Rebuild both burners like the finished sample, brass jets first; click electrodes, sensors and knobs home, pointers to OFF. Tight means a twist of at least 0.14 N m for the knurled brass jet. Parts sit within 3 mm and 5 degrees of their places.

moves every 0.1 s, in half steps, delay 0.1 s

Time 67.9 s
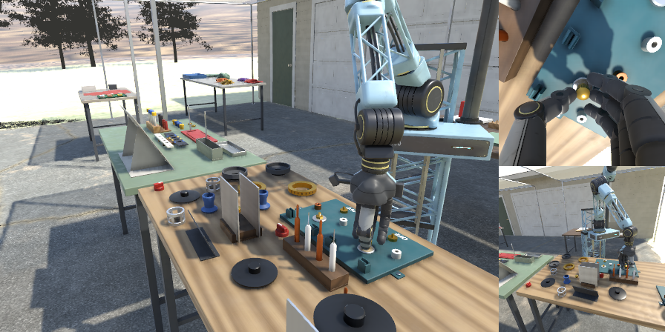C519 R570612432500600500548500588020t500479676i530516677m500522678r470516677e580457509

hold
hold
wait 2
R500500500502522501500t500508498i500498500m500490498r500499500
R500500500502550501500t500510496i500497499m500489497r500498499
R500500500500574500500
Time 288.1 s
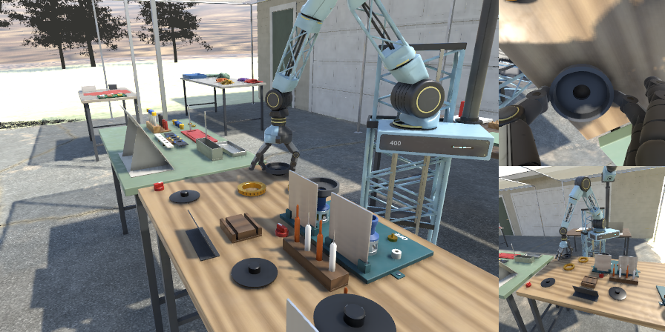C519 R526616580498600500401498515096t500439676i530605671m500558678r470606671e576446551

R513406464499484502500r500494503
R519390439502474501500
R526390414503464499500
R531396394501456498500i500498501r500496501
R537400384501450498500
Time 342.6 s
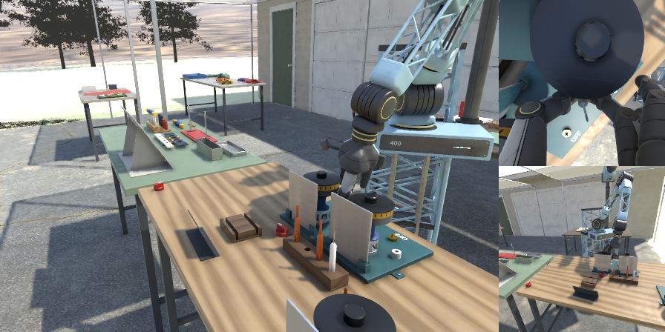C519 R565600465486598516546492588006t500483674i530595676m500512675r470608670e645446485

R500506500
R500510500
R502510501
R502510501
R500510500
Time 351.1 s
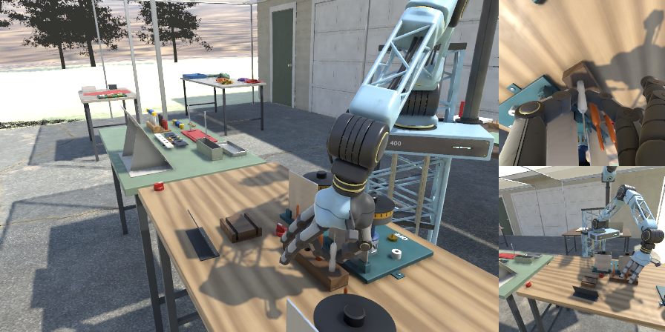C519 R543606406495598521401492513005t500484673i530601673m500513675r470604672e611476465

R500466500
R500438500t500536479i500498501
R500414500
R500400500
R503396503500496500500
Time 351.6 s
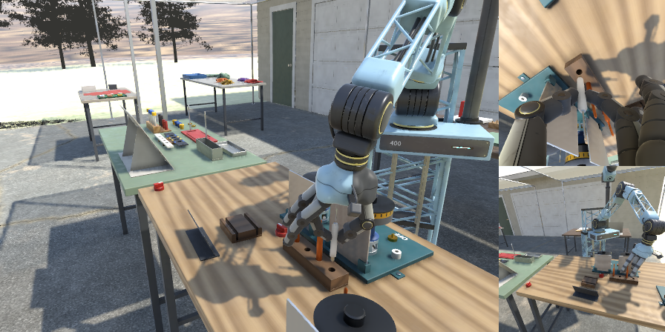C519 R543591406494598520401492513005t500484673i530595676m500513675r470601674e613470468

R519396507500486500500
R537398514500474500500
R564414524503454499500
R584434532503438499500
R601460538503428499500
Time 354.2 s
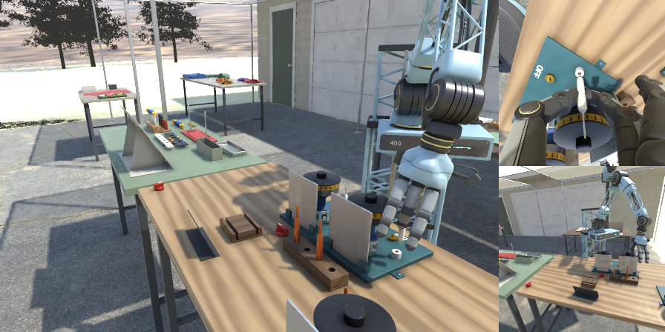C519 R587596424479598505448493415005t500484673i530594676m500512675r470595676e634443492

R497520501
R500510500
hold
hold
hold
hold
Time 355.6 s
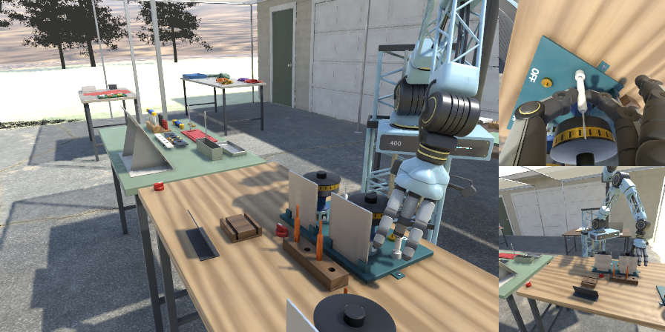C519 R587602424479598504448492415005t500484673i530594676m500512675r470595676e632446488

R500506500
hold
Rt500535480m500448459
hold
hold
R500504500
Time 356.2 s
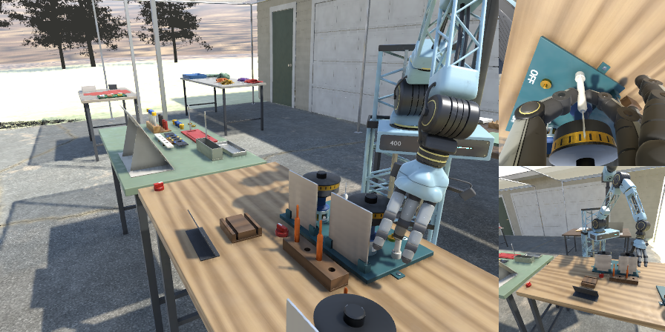C519 R587603424479598504448492415005t500484673i530594676m500512675r470595676e632446487

R500508500
R500510500
R500512500
R500516500
R500520500
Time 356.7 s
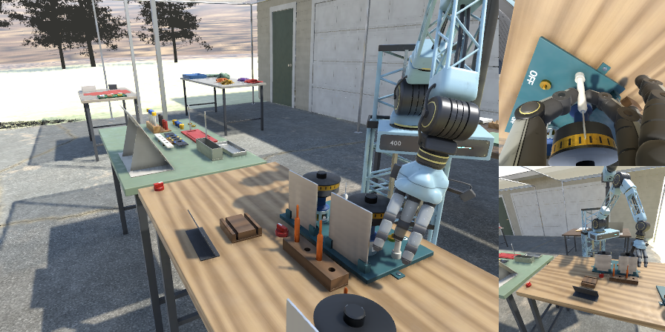C519 R586604424478598504448492415005t500484673i530594676m500512674r470595676e632447487

R502522501t500536478m500449462
R500526500
R501526498
R499502497
R501502498
hold
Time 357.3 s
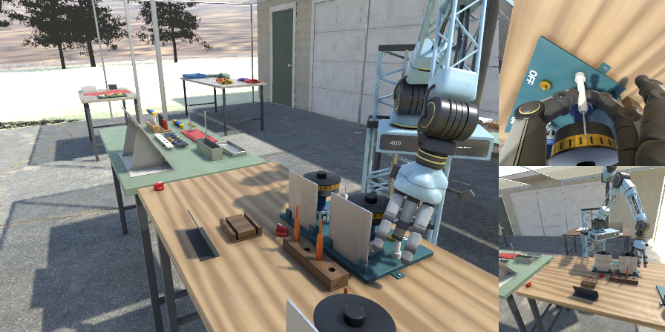C519 R586604424479598504448492415005t500484673i530594676m500513675r470595676e632447487

hold
hold
hold
R500500500
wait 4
Rt500520491m500470485
Rt500501500m500499500
R500494500t500499500m500499500
R500482500m500500499
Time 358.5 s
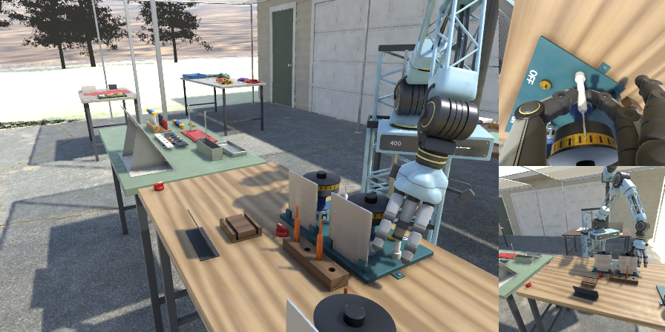C519 R586604424479598504448492415008t500482674i530594676m500514676r470595676e632446487

R501454498t500500499m500499499
R503422499t500500499i500502499m500500499r500502499
R496404500t500498499m500502500
R487400500499498497500t500497500i500507497m500504500r500507497
R470414495500494496500t500496502i500517491m500506502r500517491
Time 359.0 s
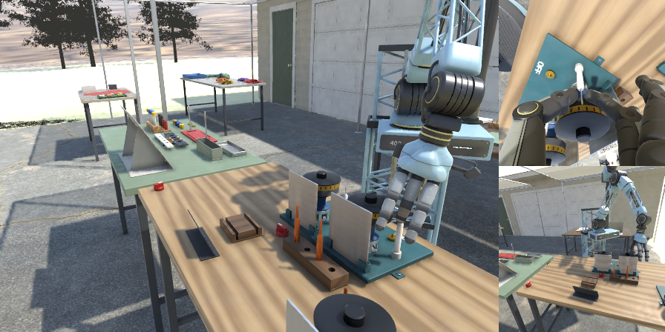C519 R586589424478598504448492415011t500481673i530595676m500515675r470596675e634440496

R448438491498490495500t500495502i500520488m500506502r500520488
R422468486497486492500t500496502i500517488m500505502r500519487
R401488484495484490500t500497501i500513490r500512491e446514497
R390498484494482487500t500498501i500509493m500502501r500508494e433520490
R389500484492480486500r500505496
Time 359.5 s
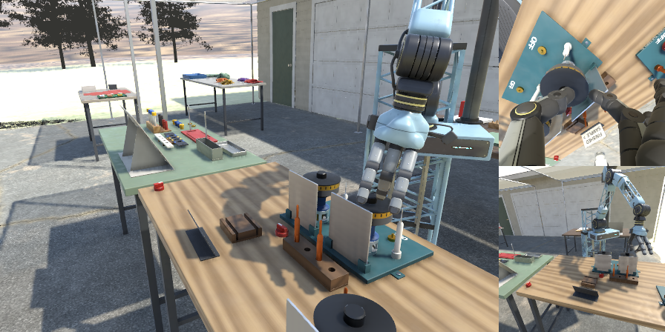C519 R570574422484599499457492410024t500476675i530618662m500522677r470619661e625438504

R389502484493480489500i500503498
R399504485493482489500m500501500
R416510485495484492500t500499500
R441524491496490494500
R468536494497494497500
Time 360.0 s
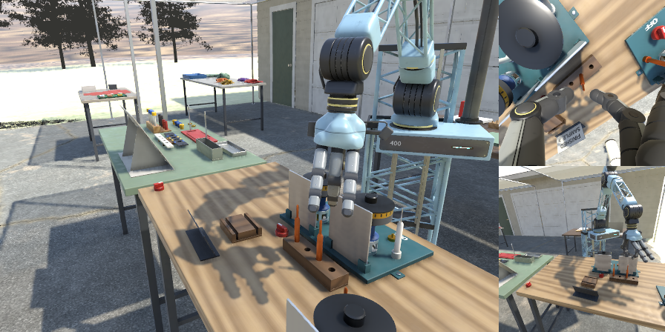C519 R542575418496600492473492404026t500474676i530624658m500524678r470624657e605446501

R486534497i500501499
R497524501
R502512501
hold
Ri500502498
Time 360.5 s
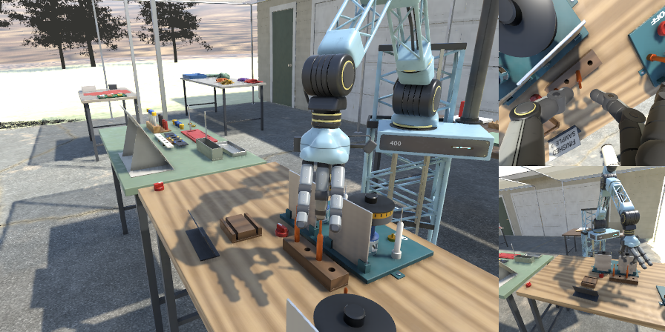C519 R538583417498600491475491404027t500474676i530623658m500524678r470624657e599450499

hold
R500502500
R500508500
R500518500
R500532500
R500548500
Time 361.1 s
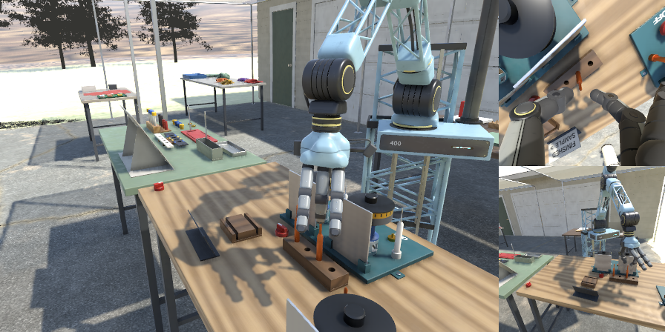C519 R538585417497600491475491404027t500474676i530623659m500524678r470624657e598451498

R502562501
R500570500t500502500i500502498m500498500
R502566501t500501500m500499500
R500552500t500511497i500500499m500482494r500497503
R499534502t500501500i500502498m500499500r500501500
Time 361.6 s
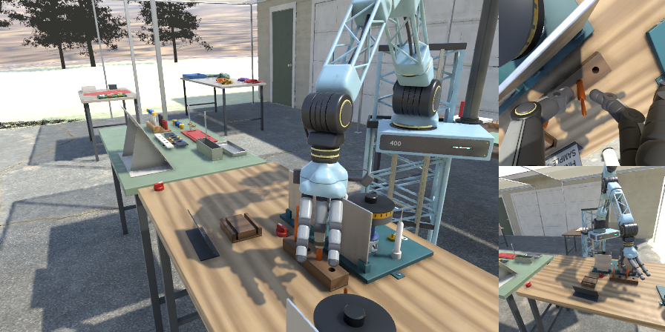C519 R538602417498600491475491404024t500475676i530622659m500523678r470624657e594457493

R499518502t500502500m500497500
R500508500t500511496i500501499m500485494r500497502
Rt500517494i500496503m500476489r500492507
Rt500514495i500493506m500480491r500490508
Rt500517493i500494504m500477489r500493505
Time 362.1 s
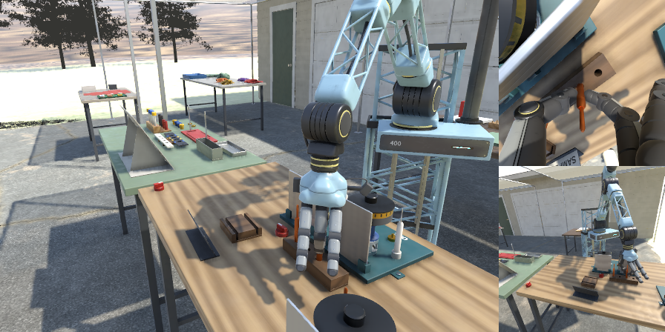C519 R538606417497600491475491404007t500482674i530614666m500513675r470616665e592460491

Rt500529485m500460475r500496503
Rt500537478i500497502m500449462r500495503
Rt500537477i500493505m500449461r500494504
Rt500537477i500492505m500448460
Ri500495503r500494504
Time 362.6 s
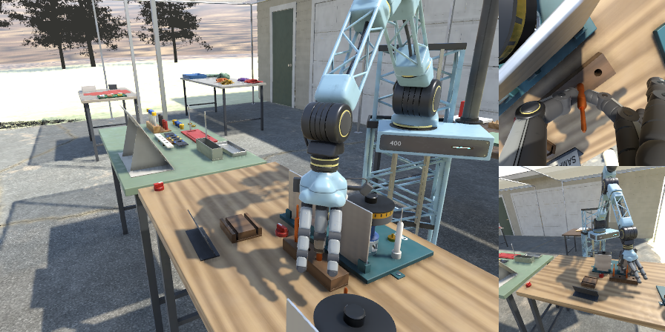C519 R538606417497600491475491404005t500484674i530608670m500512675r470608670e592460491

hold
R500496500i500498501
R500480500
R500458500
R500426500i500497501r500501499
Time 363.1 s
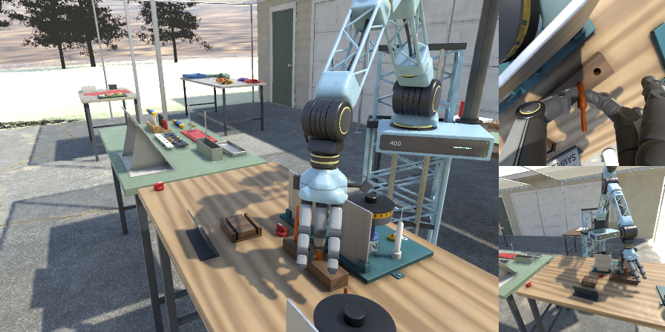C519 R538603417497600491475491404005t500484673i530603673m500512675r470603673e593459491

R502402501500498500500
R506390507501492498500i500497501r500500499
R514390514503480499500i500496502r500498501
R527392530503458499500i500495502r500496502
R543398546503436499500r500495503
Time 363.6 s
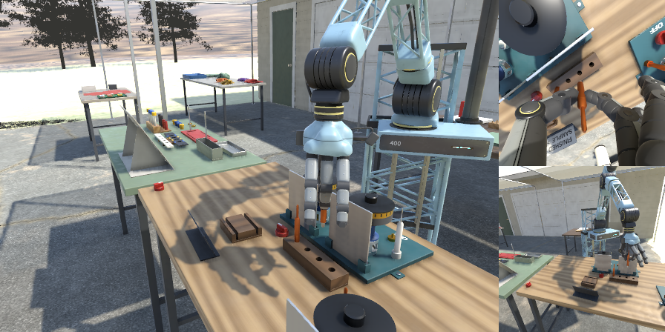C519 R541573420499600491492491401005t500484673i530597675m500512675r470602673e602445505

R554426557503422499500
R557454560503414499500
R558478561504412500500
R560490561502410501500
R560500561502410501500
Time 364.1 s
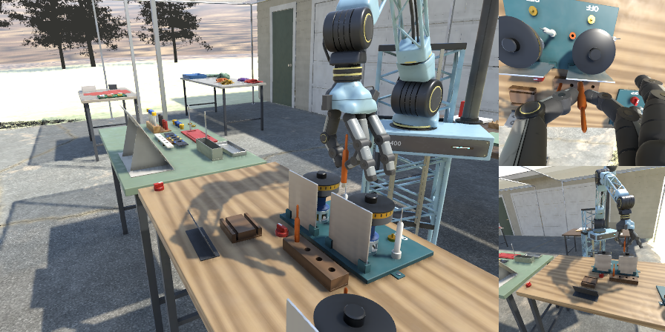C519 R555561434503600494558493419005t500484673i530594676m500512675r470598676e608436520

R560508561504410501500
R558518561504414500500
R552538554503426499500
R541560543502440501500
R524582526500462500500
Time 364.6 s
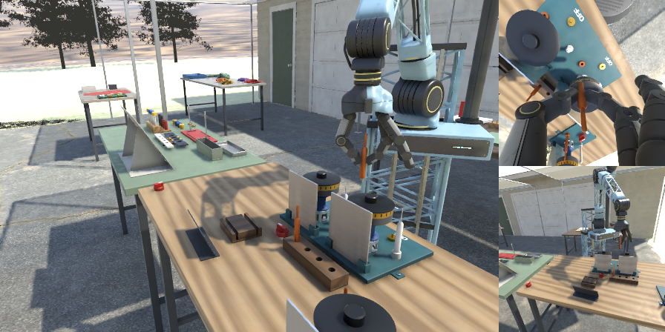C519 R571567450504600499598496483005t500484673i530594676m500512675r470598676e614430531

R513592511501482498500
R503588503
R499576502
R502554501
R502534501
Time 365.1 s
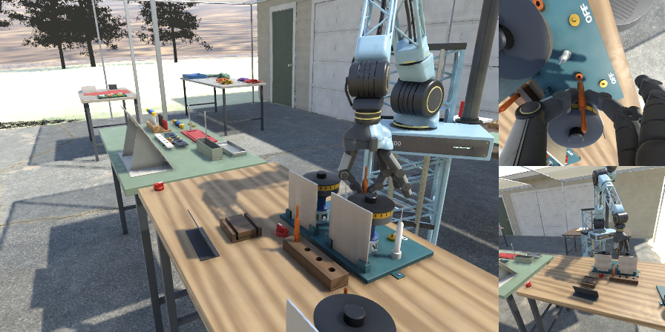C519 R573589452505600500600495496005t500484673i530594676m500512675r470598676e604436524

R500514500
hold
hold
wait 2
R501506498
R500514496
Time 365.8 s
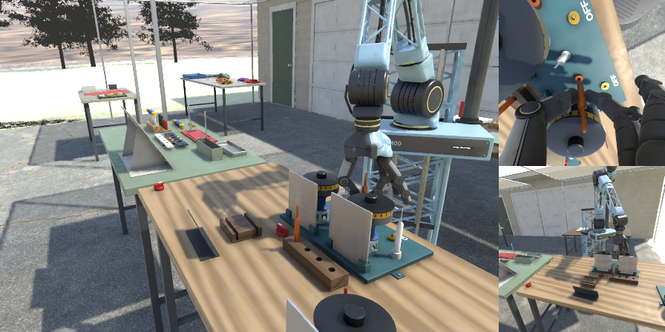C519 R573592452505600500600495496005t500484673i530594676m500512675r470598676e602437522

R497524492
R497530490
R500528494
R501520498
hold
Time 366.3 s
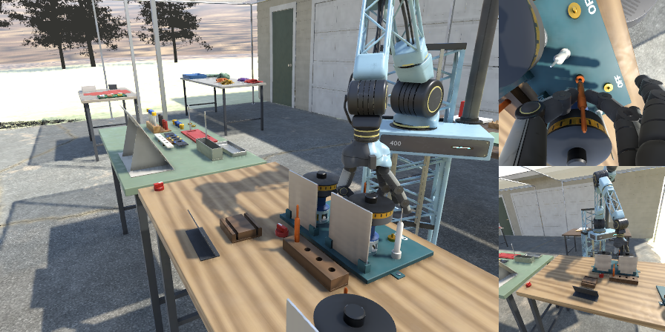C519 R573599450505600500600495496005t500484673i530594676m500512675r470598676e598441518

hold
hold
R500500500
R500502500
R500504500
R500506500
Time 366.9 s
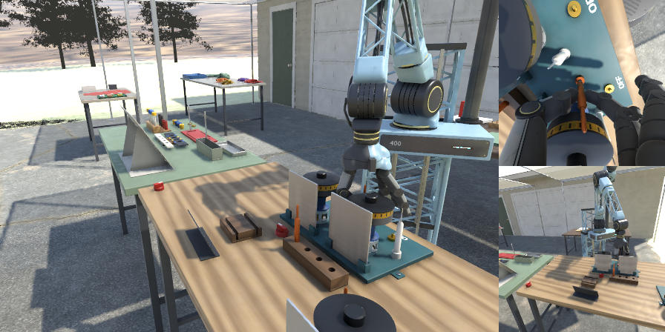C519 R573600450505600500600495496005t500484673i530594676m500512675r470598676e598441517

R500508500
R500510500
R500510500
R500508500
R500506500
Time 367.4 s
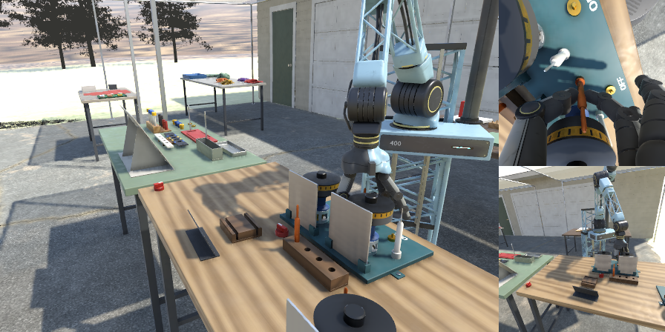C519 R573602450505600500600495495005t500484673i530594676m500512675r470598676e597442516

hold
hold
hold
R500502500
R500506500
R500508500
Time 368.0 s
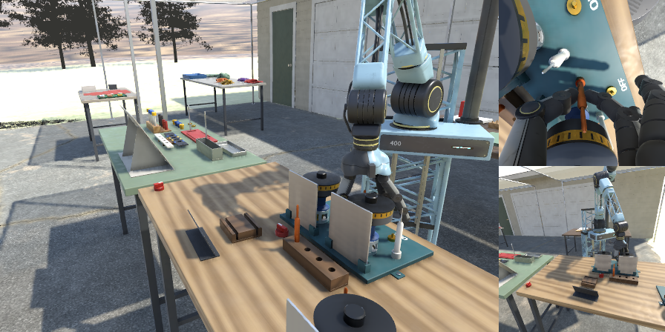C519 R573604450505600500600495496005t500484673i530594676m500512675r470598676e596443515

R502510501
R502514501
R500518500
R500520500
R502524501
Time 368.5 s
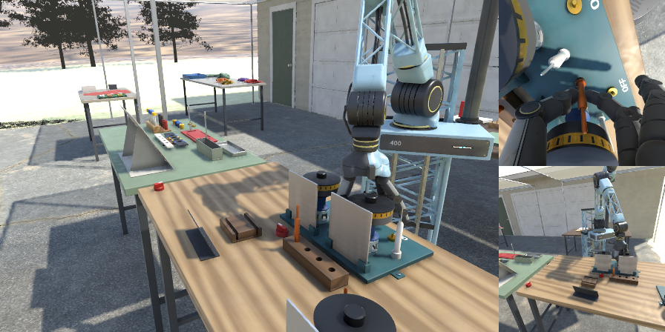C519 R573604450505600499600495496005t500484673i530594676m500513675r470598676e596443515

R502526501
hold
hold
R499500497500500500500
hold
hold
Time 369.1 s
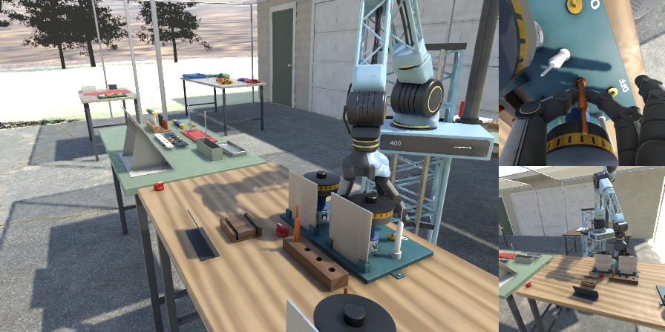C519 R572604450505600499600495496005t500485673i530594676m500513675r470598676e596443515

hold
hold
R500500500
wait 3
Rt500529484m500455470r500500499
Rt500512495m500480491r500500499
Rt500499500m500499500r500501500
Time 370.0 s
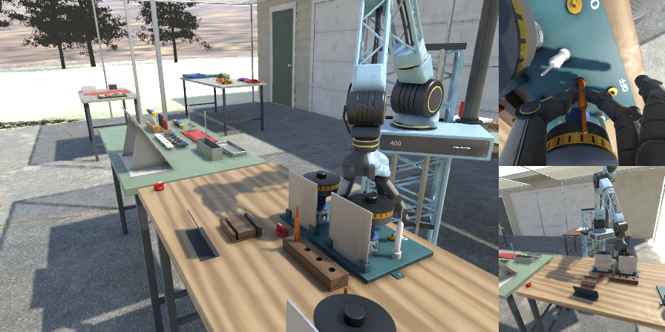C519 R572604450505600499600495496006t500484673i530594676m500513675r470597676e596443515

Rm500500501r500501500
Rm500499500
R500498500
R502490501503500499500t500499500m500500499
R503456499t500497500m500502499
R501420498m500502499
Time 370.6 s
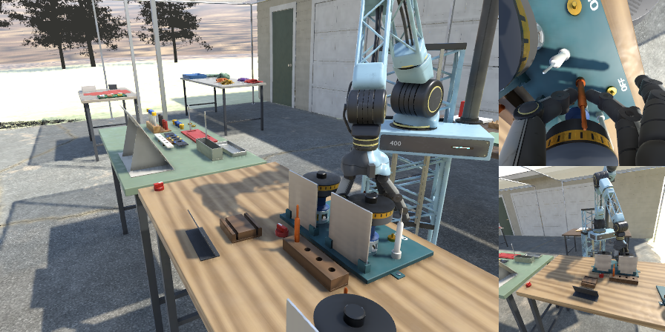C519 R573603450505600500600495495011t500481673i530594676m500516676r470598676e596443515

R494400500500508500500t500498499
R483404494503520499500t500498500i500509496m500503500r500508496
R463428486505542498500t500497502i500517491m500504502r500516490
R447456482508562497500t500496502i500517490m500505502r500516490
R431480478508582495500t500496502i500516489m500504502r500513491
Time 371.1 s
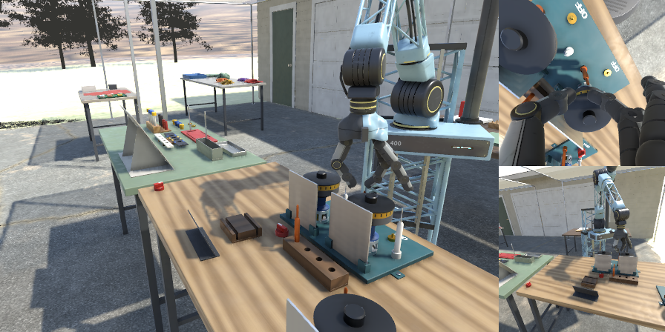C519 R566579448506600501594494467020t500477674i530608669m500521677r470611668e605436524

R417496475508596495500i500514489m500503501r500512490
R414502474507602492500t500498501i500511492r500509492
R414502474505602491500i500507495r500507494
R415500476504602491500i500503497
R416502479502600490500
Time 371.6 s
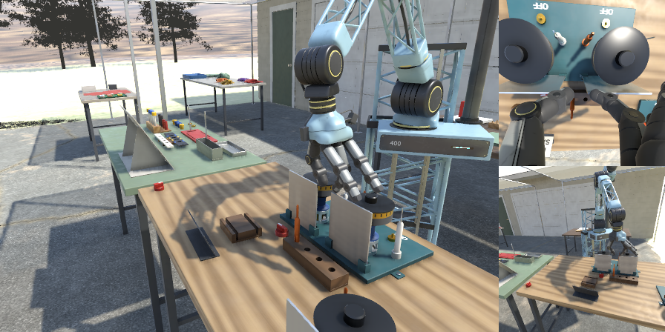C519 R545578442514599498537493407026t500474676i530624658m500523678r470624658e597442516

R424502480499590491500i500501499
R436504482498576495500i500503497
R457516488497554497500i500503497
R477530493496532499500i500505496
R488534498498514499500i500503497
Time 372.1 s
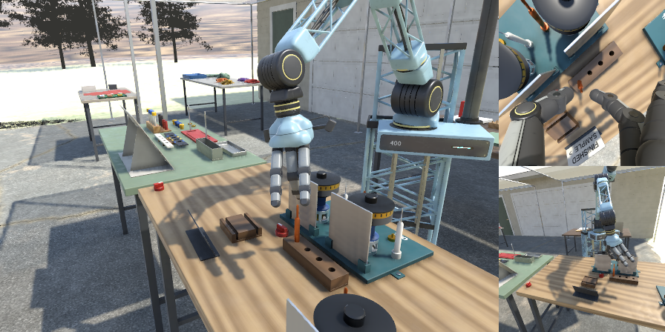C519 R529581437516598487468493406026t500474676i530620661m500523678r470625657e590449511

R498526499
R502514501499500502500i500504496
Ri500503497
hold
hold
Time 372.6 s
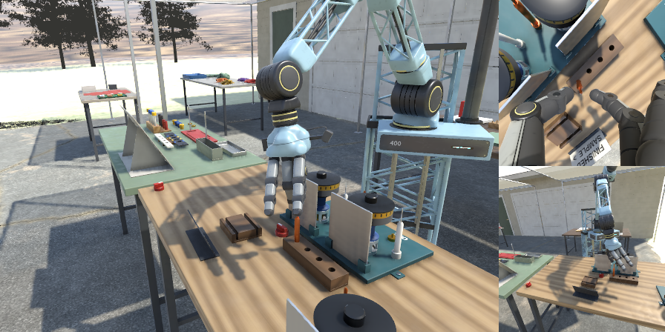C519 R528585437516598485464492407026t500474676i530620661m500523678r470625657e587451509

R500506500i500503497
R498516499
R498530499498500499500i500503497
R500540500i500503497
R499552502i500503497
